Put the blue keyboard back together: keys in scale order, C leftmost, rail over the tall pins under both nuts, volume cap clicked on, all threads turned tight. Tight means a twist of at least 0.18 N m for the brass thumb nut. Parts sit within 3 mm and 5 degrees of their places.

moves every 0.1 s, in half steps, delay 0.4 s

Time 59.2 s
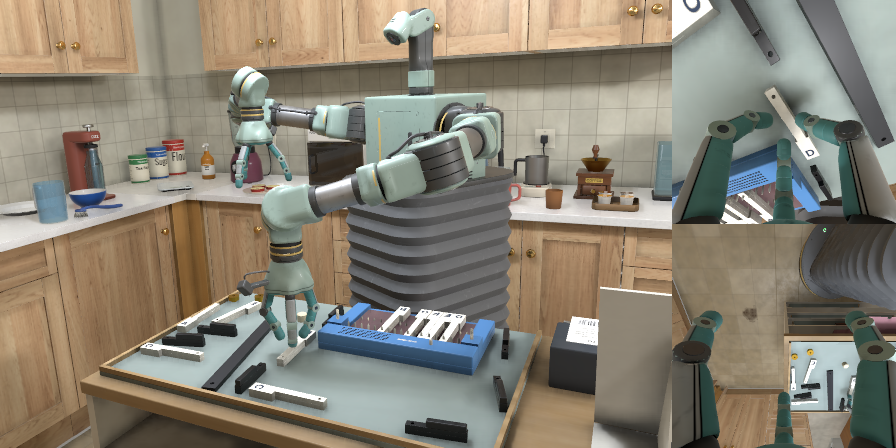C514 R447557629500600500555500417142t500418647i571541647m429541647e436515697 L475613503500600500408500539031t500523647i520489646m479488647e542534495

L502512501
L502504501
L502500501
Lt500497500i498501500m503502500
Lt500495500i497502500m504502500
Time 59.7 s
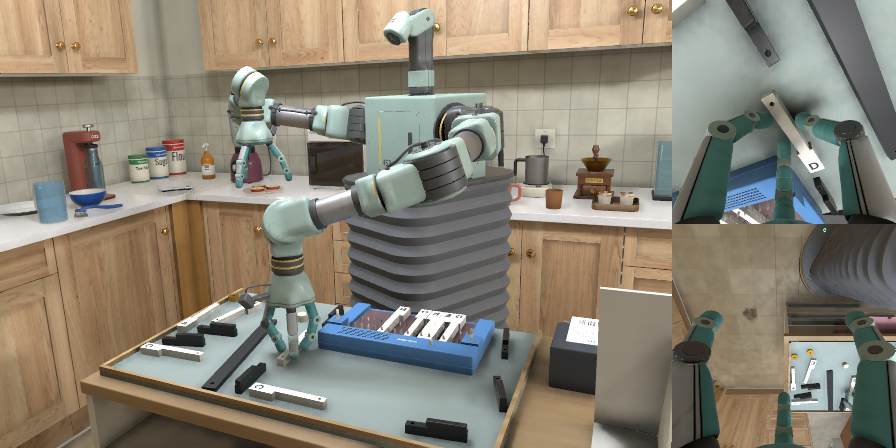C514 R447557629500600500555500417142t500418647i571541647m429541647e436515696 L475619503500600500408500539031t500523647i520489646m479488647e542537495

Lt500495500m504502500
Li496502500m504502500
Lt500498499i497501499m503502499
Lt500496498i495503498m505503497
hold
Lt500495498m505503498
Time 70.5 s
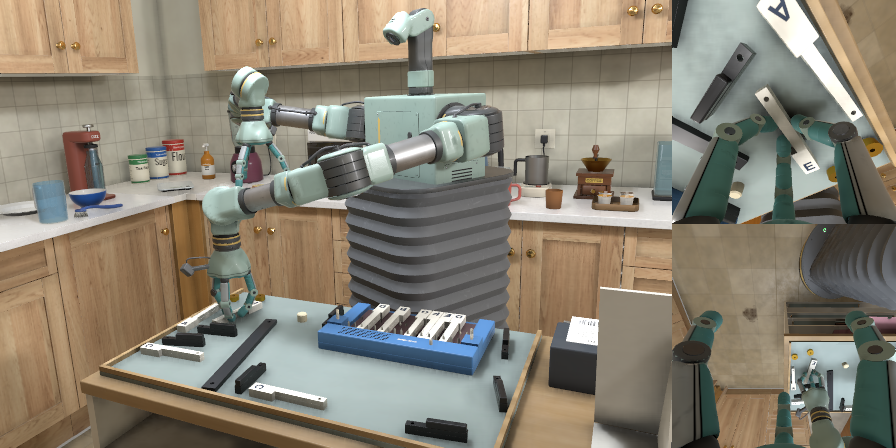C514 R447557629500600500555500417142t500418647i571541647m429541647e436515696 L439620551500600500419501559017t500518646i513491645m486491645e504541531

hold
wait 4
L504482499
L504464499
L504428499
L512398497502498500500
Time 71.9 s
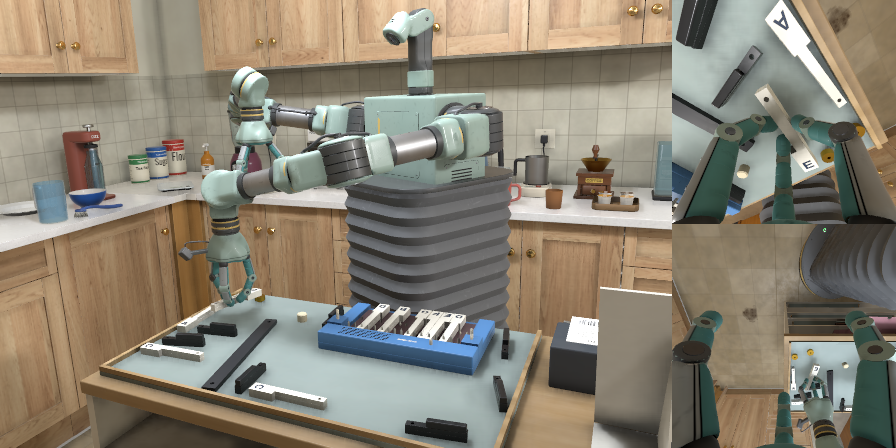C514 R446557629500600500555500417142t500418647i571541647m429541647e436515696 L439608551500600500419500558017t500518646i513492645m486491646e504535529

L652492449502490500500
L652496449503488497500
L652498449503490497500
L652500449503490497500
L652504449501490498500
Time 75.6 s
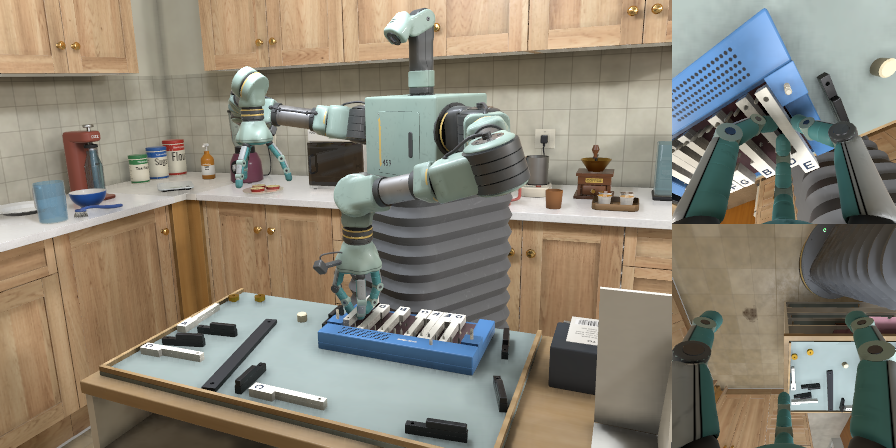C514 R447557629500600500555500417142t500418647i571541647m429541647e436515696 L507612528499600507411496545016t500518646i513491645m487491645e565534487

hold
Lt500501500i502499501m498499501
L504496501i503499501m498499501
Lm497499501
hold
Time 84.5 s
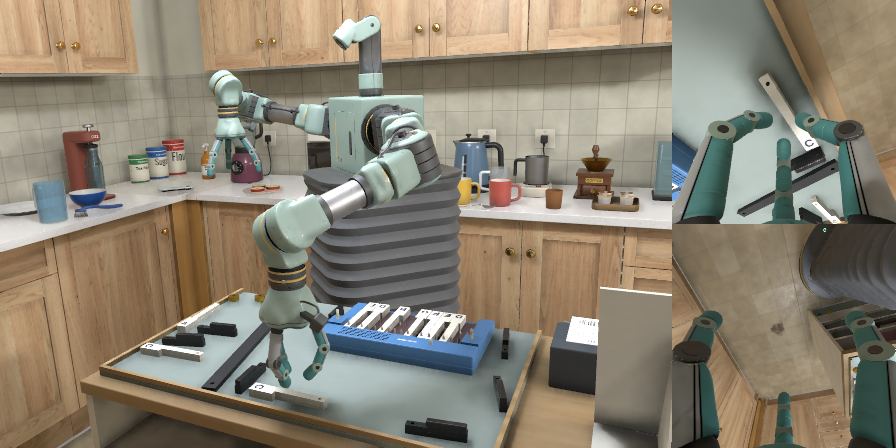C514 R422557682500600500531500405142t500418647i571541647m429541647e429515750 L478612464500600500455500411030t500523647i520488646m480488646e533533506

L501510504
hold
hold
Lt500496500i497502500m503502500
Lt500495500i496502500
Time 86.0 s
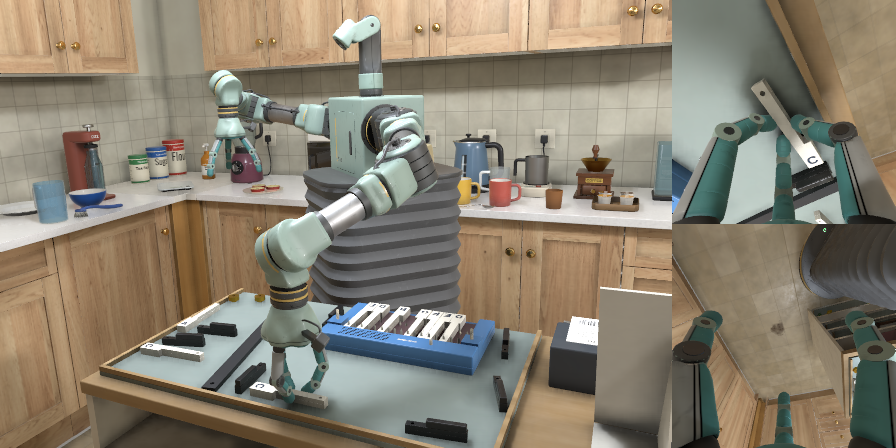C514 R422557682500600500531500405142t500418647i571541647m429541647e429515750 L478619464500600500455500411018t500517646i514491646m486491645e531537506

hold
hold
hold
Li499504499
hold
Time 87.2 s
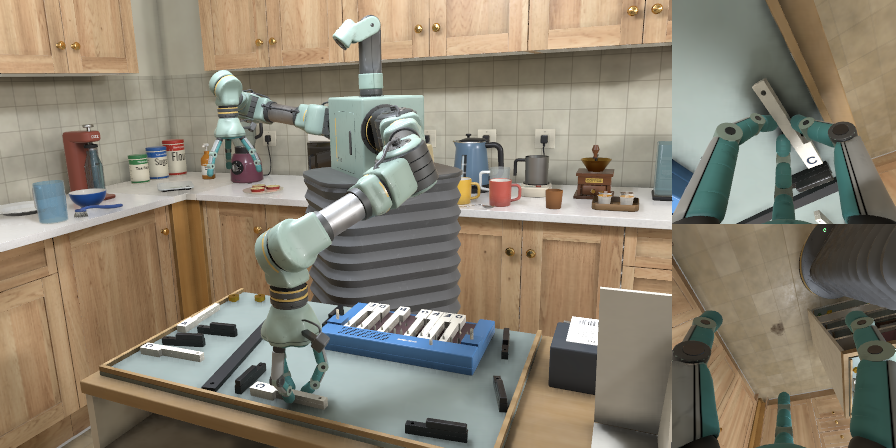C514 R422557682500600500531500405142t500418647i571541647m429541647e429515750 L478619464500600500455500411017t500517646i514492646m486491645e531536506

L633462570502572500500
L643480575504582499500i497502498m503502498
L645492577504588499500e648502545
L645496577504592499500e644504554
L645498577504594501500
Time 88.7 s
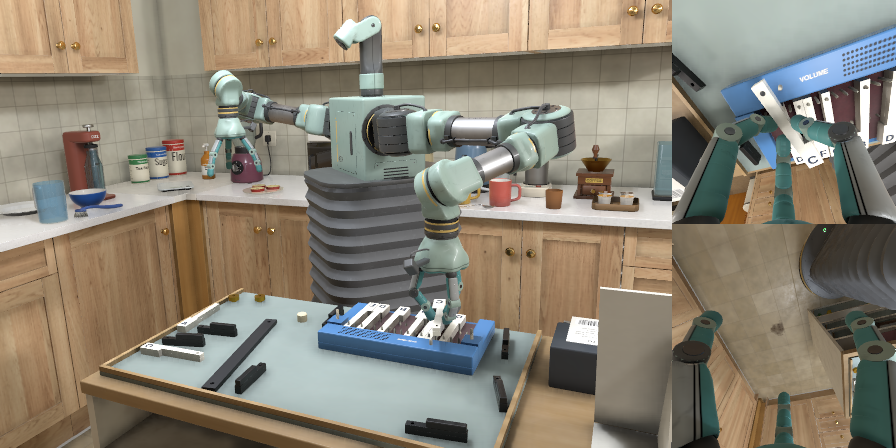C514 R422557682500600500531500405142t500418647i571541647m429541647e428515750 L547604500501600503405500530016t500517646i513491645m486491645e604525534

hold
hold
hold
hold
hold
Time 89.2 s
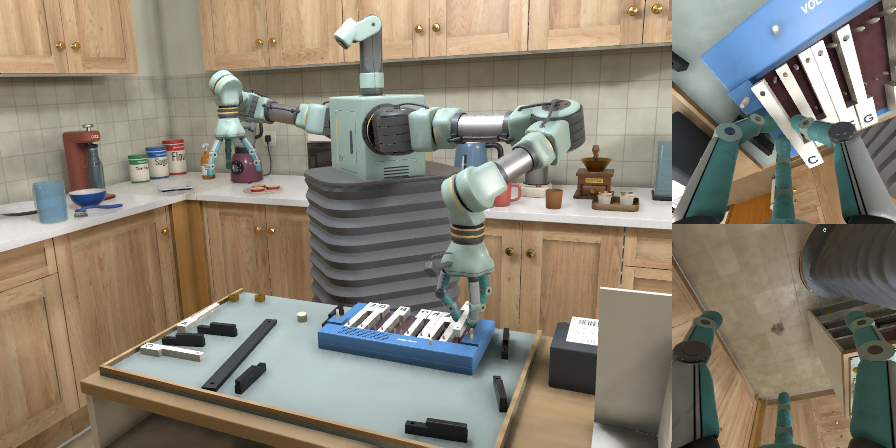C514 R421557682500600500531500405142t500418647i571541647m429541647e428515750 L557608505501600504411500545017t500517646i513491645m486491645e610524541

L502498500
hold
hold
Lt500495498i499504499m500503500
hold
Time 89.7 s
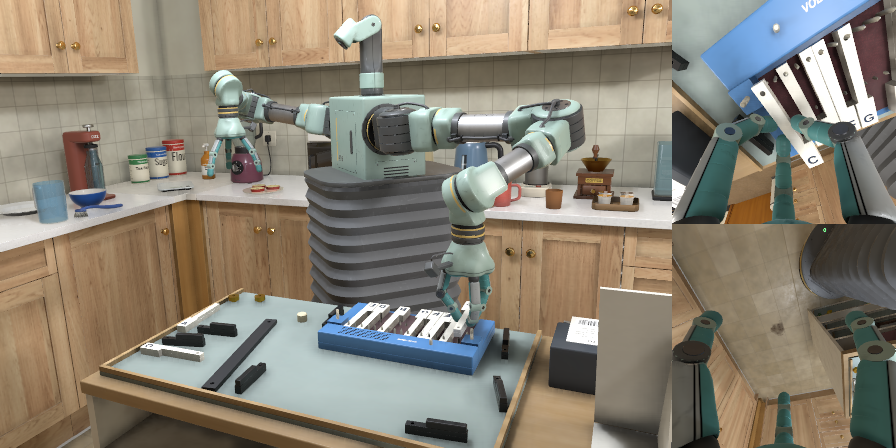C514 R422557682500600500531500405142t500418647i571541647m429541647e428515750 L557608505501600504411500545017t500517646i513491645m486491645e610524542

hold
L502498501501502504500t500496499i497502499m503502499
L502500501503504505500
L504504501
L502506501
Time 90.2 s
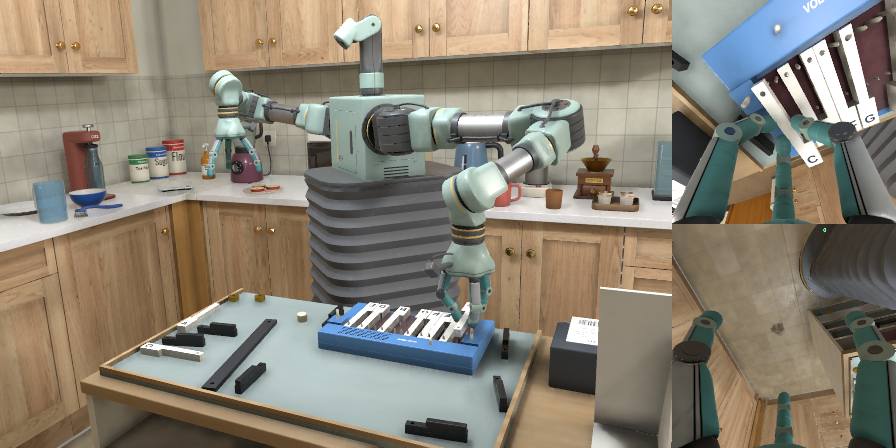C514 R422557682500600500531500405142t500418647i571541647m429541647e428515750 L557608505501600504411500545017t500517646i513491645m486491645e610524541

L502510501
L500512502
L500512502499500502500i499504499m501503499
L500510502497500503500
L503508503495498503500
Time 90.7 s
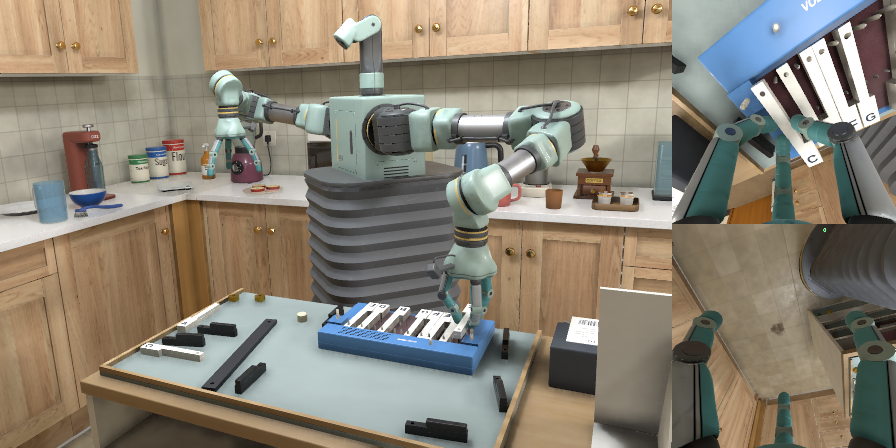C514 R422557682500600500531500405142t500418647i571541647m429541647e428515750 L558609505499600505411497546016t500517647i513491645m487491645e611525542

L501506504i499502499m501502499
L501504504496496501500t500499500i499501500m500501500
Lt500501500i500499500m499500500
Lt500502500i502499500m498499500
Lt500503500i503498500m497498500
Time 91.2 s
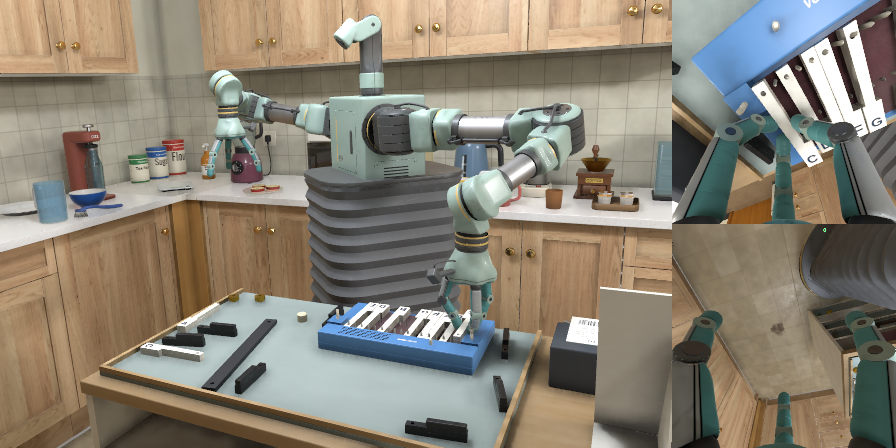C514 R422557682500600500531500405142t500418647i571541647m429541647e428515750 L558612505498600504411496546016t500517647i513492645m487491645e611526542

hold
Li502499500
Lt500501499i502500500
Li502500501m498500501
Li502500501
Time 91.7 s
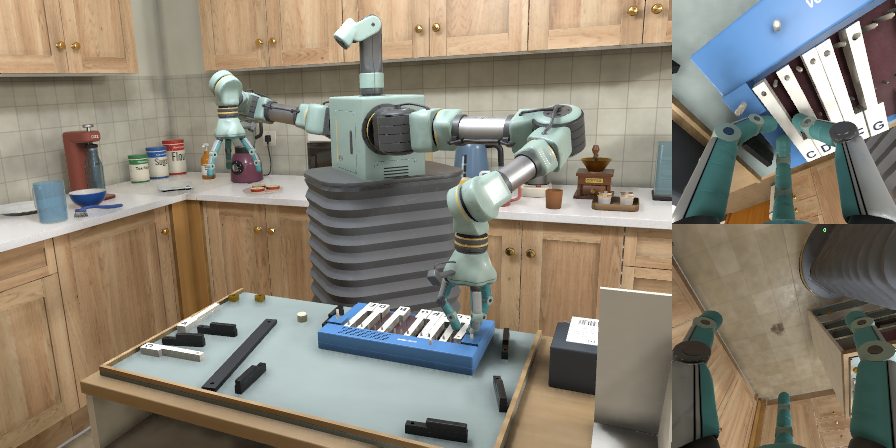C514 R422557682500600500531500405142t500418647i571541647m429541647e428515750 L558612505498600502411497545021t500520647i514490646m485490645e611527543

L502496501i502500501
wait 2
L489470505500502500500
L470446512e497484495
L426438527500510500500e476486469
L385450542500516500500e452498442
L354470551500522500500e427508415
L350486552500524500500e411514407
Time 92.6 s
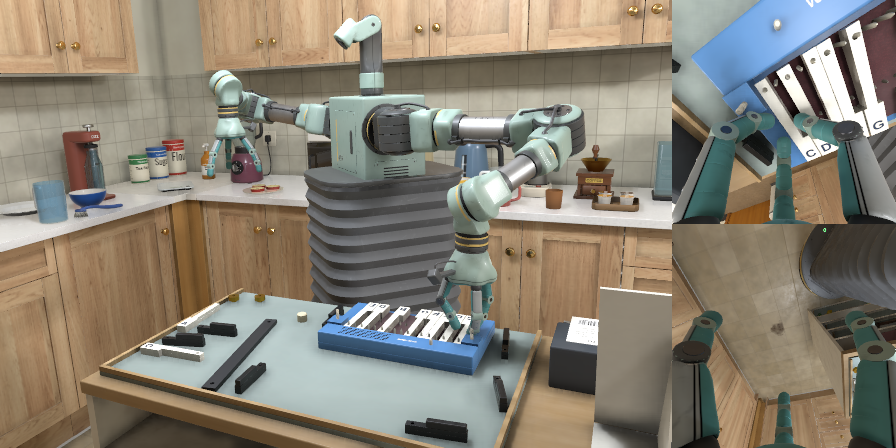C514 R422557682500600500531500405142t500418647i571541647m429541647e428515750 L558612505498600503411497545026t500522646i518490647m482490646e611527543

L390494538500518500500
L440496523
hold
hold
hold
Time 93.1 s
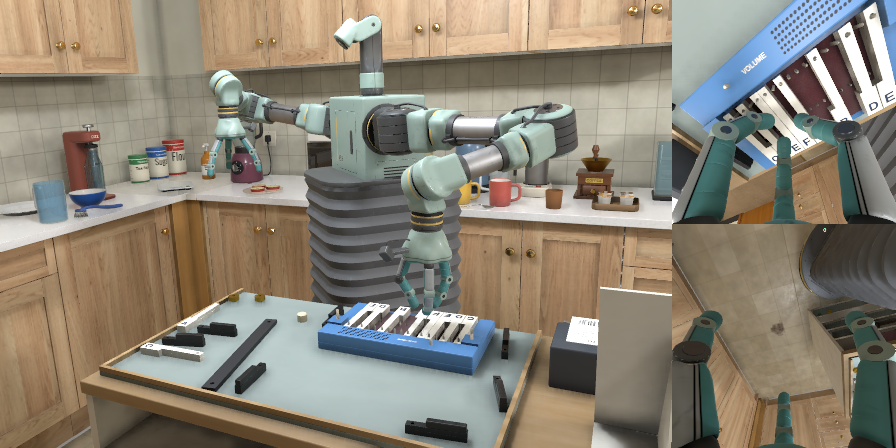C514 R421557682500600500531500405142t500418647i571541647m429541647e428515750 L535603512498600502416497554026t500522646i518490647m482490646e601526531

L502498501
Lt500497501i500500501m500500501
Lt500484501i495502501m500501504
Lt500464495i496499506m502502506
Lt500453486i495498508m503502507
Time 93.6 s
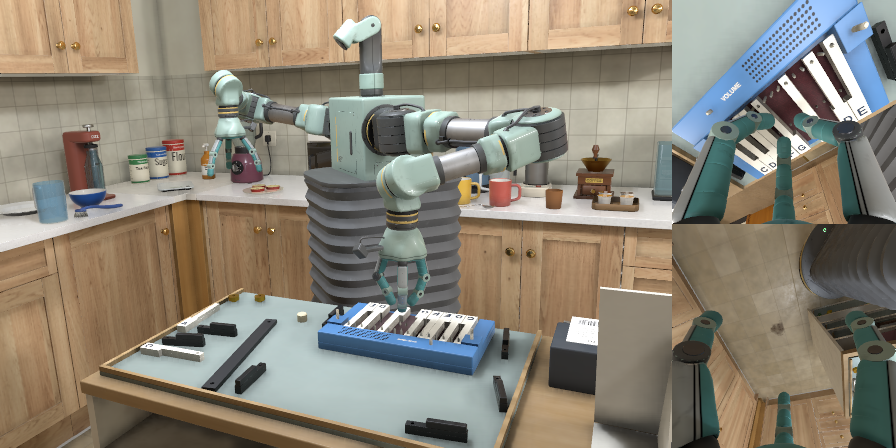C514 R422557682500600500531500405142t500418647i571541647m429541647e428515750 L528603515498600503418497558026t500522646i518490647m482490646e596527526

Lt500462485m504502505
hold
Lt500492494m502501501
Lt500499499i498501499m502501499
Lt500505503i492506491m507504492
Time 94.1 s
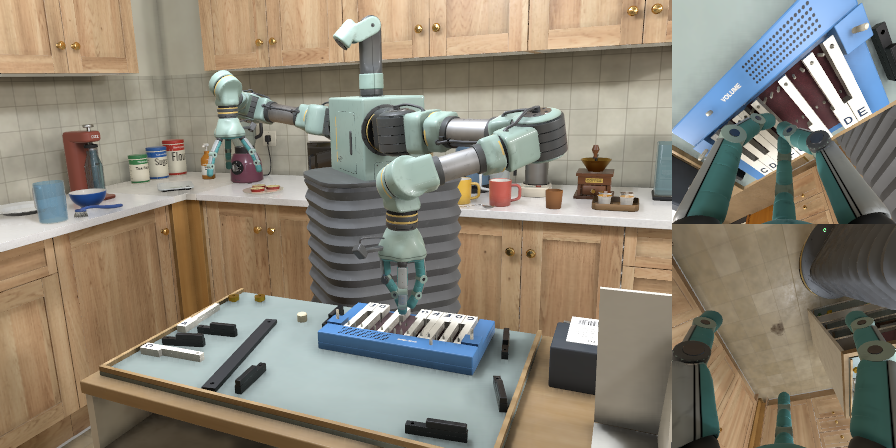C514 R421557682500600500531500405142t500418647i571541647m429541647e428515750 L528603515498600503418497558017t500491644i516488653m482490653e596527526

Lt500517510i498505476m504502475
Lt500527514i504502460m501500460
Lt500525511i510498464m493495461
Lt500521509i506496476m493494474
Lt500514506i501497486m498496489
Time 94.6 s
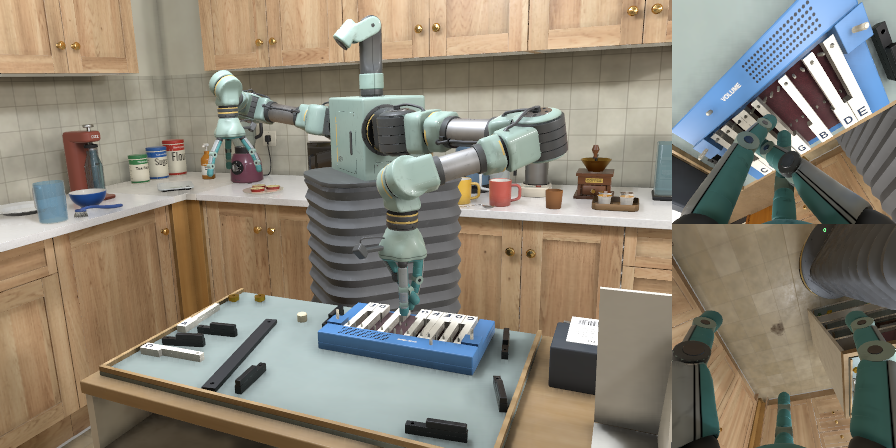C514 R422557682500600500531500405142t500418647i571541647m429541647e428515750 L528603515498600503418497558023t500471633i510489654m487493654e596527526

Lt500504501i502498494m497498497
Lm499499498
L485498508499502502500
L459498517499506502500
L421496528498512500500
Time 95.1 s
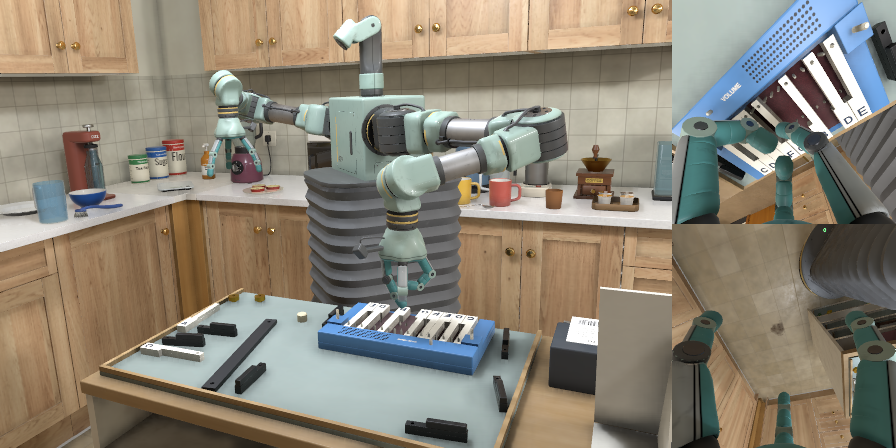C514 R422557682500600500531500405142t500418647i571541647m429541647e428515750 L528603515498600503418497558008t500498646i515492612m485491610e596527526

L386496539500518500500
L361496547500524500500
L350498552500530500500
L348498553498532500500
L349498555498536500500
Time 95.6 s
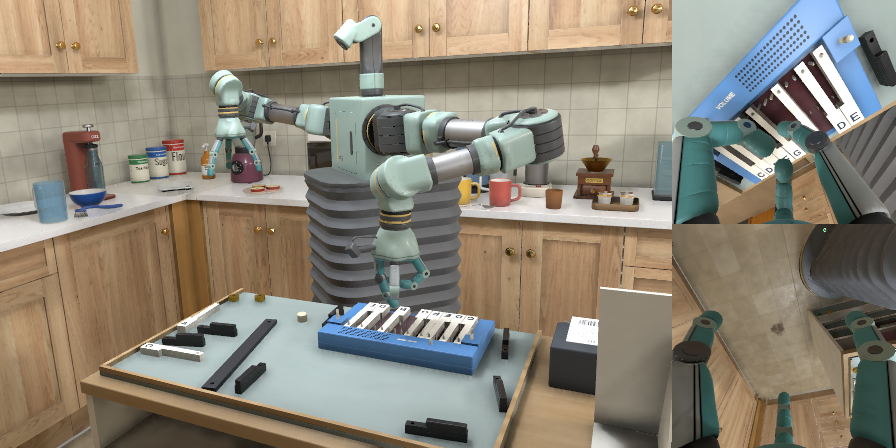C514 R422557682500600500531500405142t500418647i571541647m429541647e428515750 L522603517497600502420497560009t500499646i516491608m484490608e592527523

L349496555498538500500
L349496555498538500500e315506477
L347496555498540500500
L348496553498540500500
L348496553498540500500
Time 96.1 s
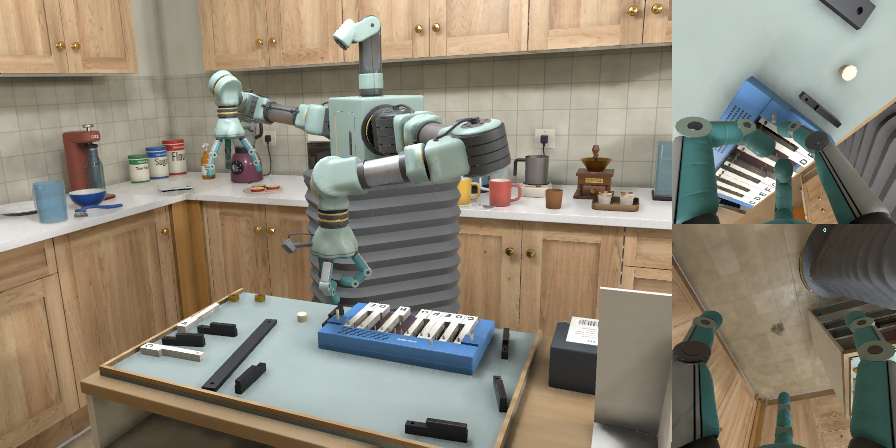C514 R421557682500600500531500405142t500418647i571541647m429541647e428515750 L493603526499600502434498575009t500499646i516491608m484490608e561530508

L351498554498538500500
L349496555498536500500
L349496555498534500500
L348500553498532500500
L350508552499530502500
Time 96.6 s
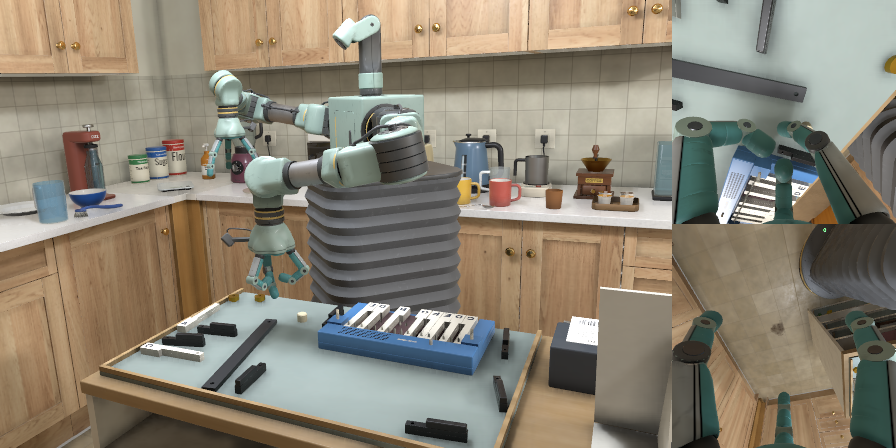C514 R421557682500600500531500405142t500418647i571541647m429541647e428515750 L461603536500600501457499590009t500499646i516491608m484490608e524531506

L371522545499524502500
L407538534499516502500
L447540520
L479528507500504502500
L496512501
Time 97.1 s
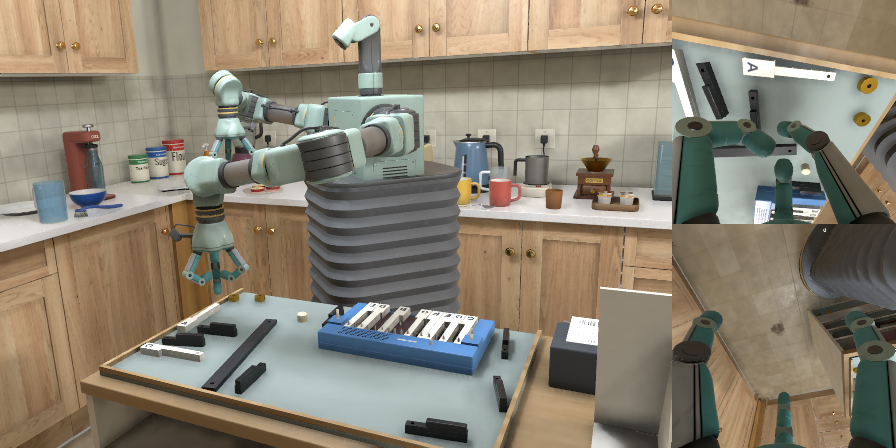C514 R421557683500600500531500405142t500418647i571541647m429541647e429515750 L429603547501600500480500598009t500499646i516491608m484490608e492531517

hold
hold
hold
L502510501
L502520500
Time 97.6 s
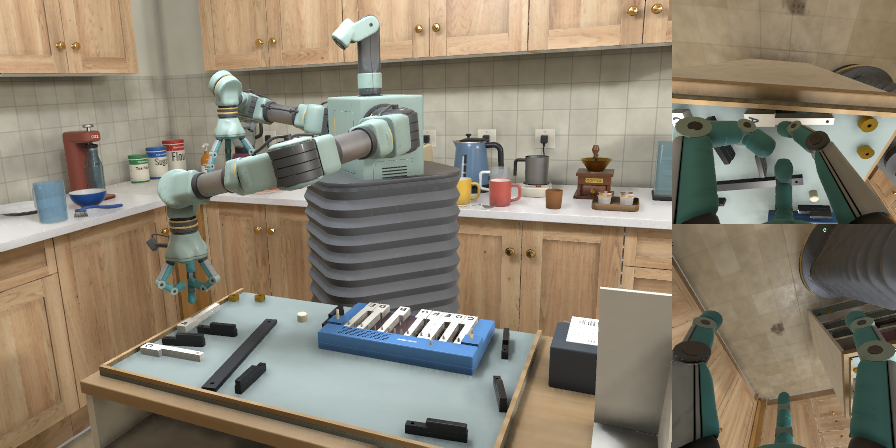C514 R421557683500600500531500405142t500418647i571541647m429541647e429515750 L417610551500600500488500599009t500499646i516491608m484490608e481535525

L502532500
L504536499
L504530499
L502522501
L504518501
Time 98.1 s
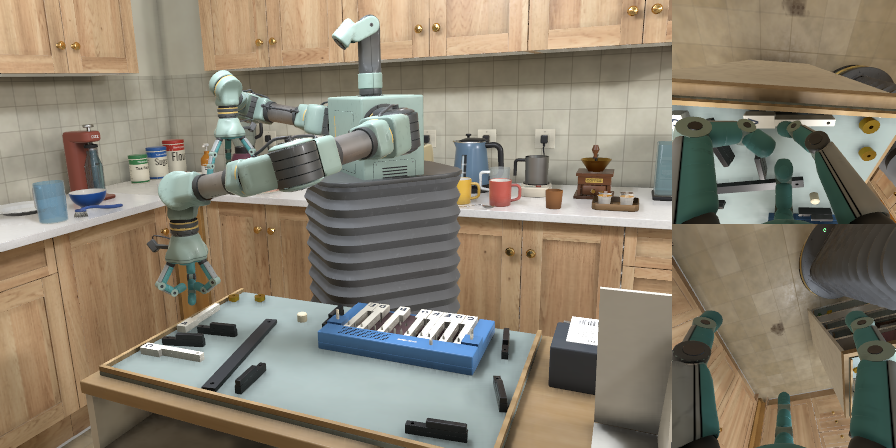C514 R421557683500600500531500405142t500418647i571541647m429541647e429515750 L416611551500600500488500599009t500499646i516491608m484490608e481536525

L504516501
L506512499
L507508496
L513504495t500502501
L517502494t500503502
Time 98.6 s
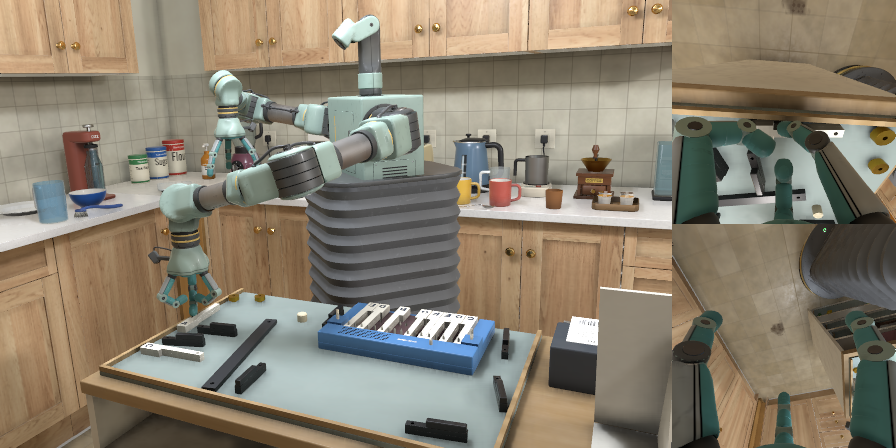C514 R421557683500600500531500405142t500418647i571541647m429541647e429515750 L417618551500600500488500599009t500499646i516491608m484490608e480540526

L519498493t500501501
L519498493
L513496495
L506494499
L500486502
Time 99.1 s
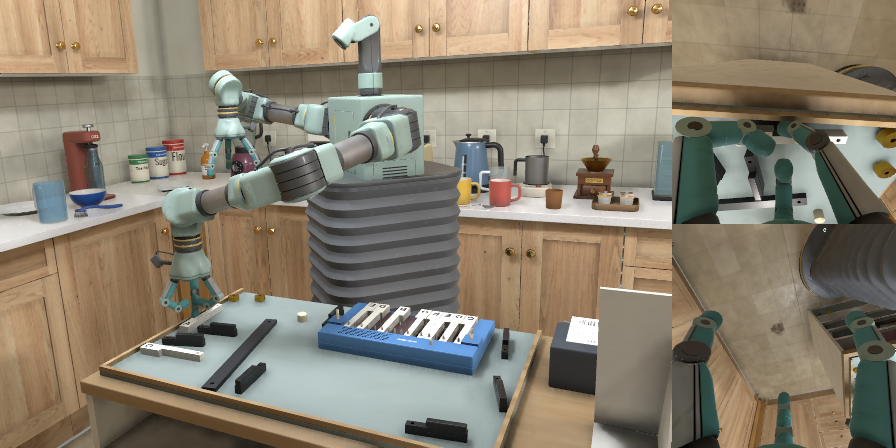C514 R421557683500600500531500405142t500418647i571541647m429541647e429515750 L418620551500600500488500599009t500500647i516491608m484490608e481541526

L499476502
L500452502
L502434501
L502442500
hold
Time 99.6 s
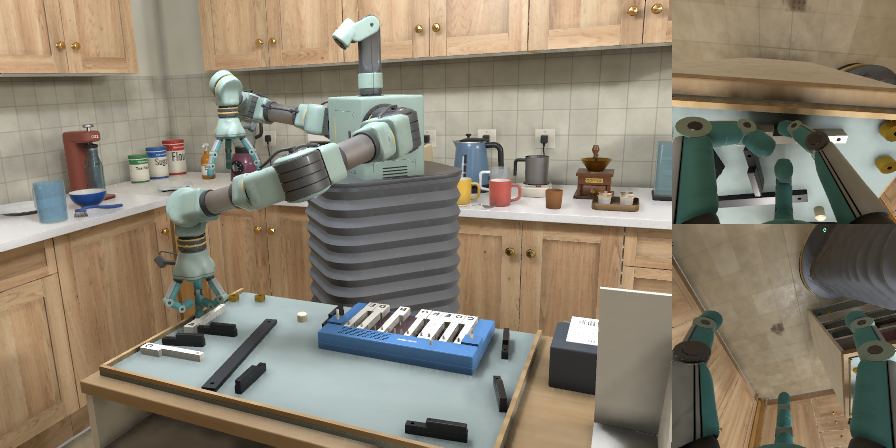C514 R422557683500600500531500405142t500418647i571541647m429541647e429515750 L420619550500600500488500599009t500500647i516491608m484490608e483540524

L502488501500500498500
hold
hold
L502496500
L508496515500512500500
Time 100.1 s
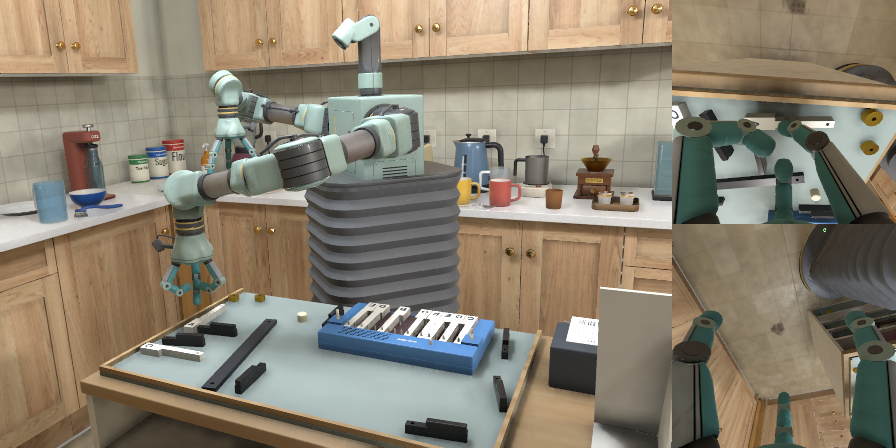C514 R422557683500600500531500405142t500418647i571541647m429541647e429515750 L420610550500600500488500599009t500500647i516491608m484490608e484535523

L518494539500534500500
L528494563500564500500
L532494579500588502500
L536496586500604500500
L537496590500610500500
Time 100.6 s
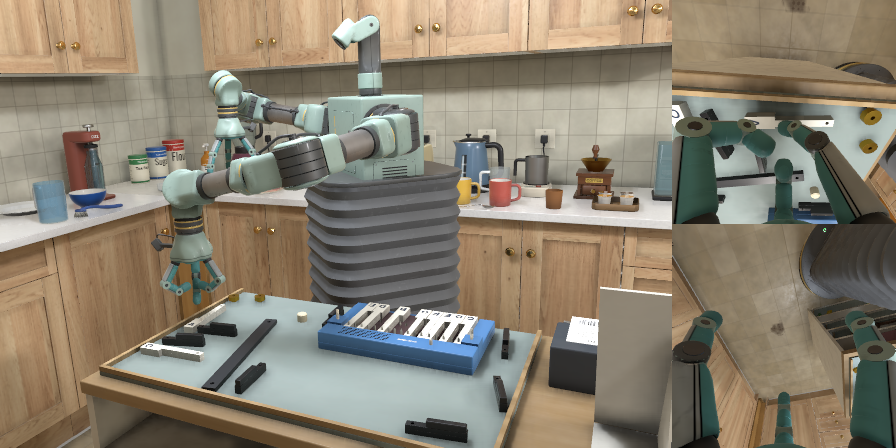C514 R421557683500600500531500405142t500418647i571541647m429541647e429515750 L420610550500600500489500599009t500500647i516491608m484490608e483534523

L536502586500602500500
L534510578502580500500
L527514557502552500500
L517508533
L507504513500510500500
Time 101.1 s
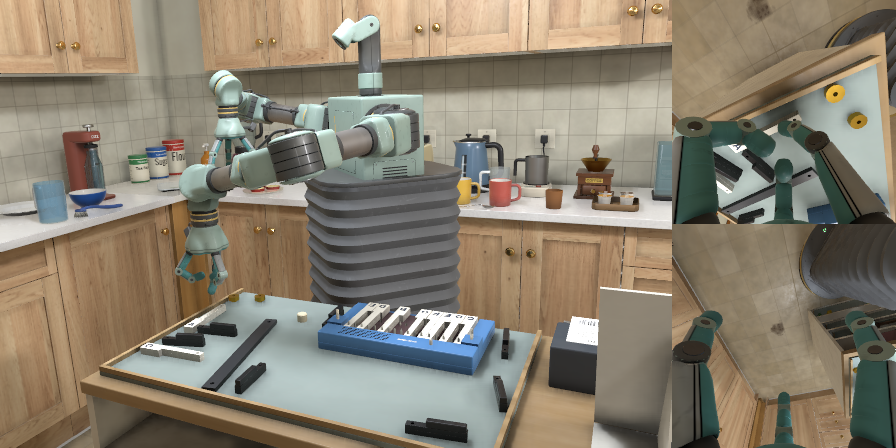C514 R421557683500600500531500405142t500418647i571541647m429541647e429515750 L425609565500600499545501589009t500500647i516491608m484490608e481532525

hold
hold
hold
hold
hold
